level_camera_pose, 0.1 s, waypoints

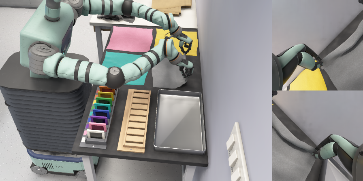R 241 914 1044, 7 100 0, 99 -7 -10, 0, tips 13 34 104, 14 46 104, 5 38 53. L 262 915 1241, 6 100 0, -99 6 10, 0, tips 12 -32 104, 14 -44 104, 5 -38 52. Base. Camera 973, 0 70 72, 100 0 0
R560729511507600500599493490000t500500500i500500500m500500500 L565729560506600500401506510000t500500500i500500500m500500500 B500500500

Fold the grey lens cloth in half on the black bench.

R569738510509600500599491490001t501508497i501492497 L574737559508600499401508510001t501493497i501505498m500501501
